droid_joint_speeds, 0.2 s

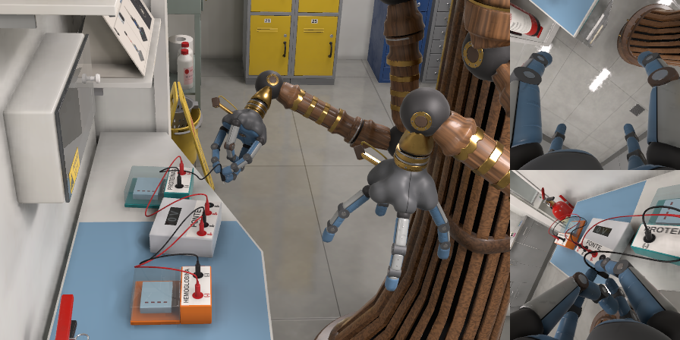R joints 45 -17 -24 130 45 -88 120, 550 -156 141, 59 60 -54, -38 -39 -84, 0, tips 0 34 122, 13 0 179, 0 45 179, -9 1 178. L joints -76 -63 102 144 82 -113 106, 372 455 317, 9 -5 -99, -31 -95 2, 195, tips 0 110 179, 110 0 179, 0 -110 179, -110 0 179. Torso joints 485. Base. Camera 911 1438 1127, -23 -82 -52, -97 25 3

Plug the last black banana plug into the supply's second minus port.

[0.00, 0.00, 0.00, -0.02, 0.00, 0.02, -0.01, 1.00, 0.000, 0.000, 0.000, 0.000, 0.000, 0.000, 0.000, 0.000, 0.000, 0.000, 0.000, 0.000, 0.00, 0.00, 0.00, 0.00, 0.00, 0.00, 0.00, 0.00, 0.000, 0.000, 0.000, 0.000, 0.000, 0.000, 0.000, 0.000, 0.000, 0.000, 0.000, 0.000, 0.000, 0.000, 0.000, 0.00]
